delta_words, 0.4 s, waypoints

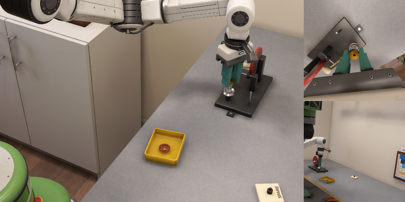R 243 821 1122, 0 100 0, -84 0 -54, 26. Base. Camera 914, 1 63 78, 100 -1 0

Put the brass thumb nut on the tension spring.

R down 8 cw 1 close 2 B500500500
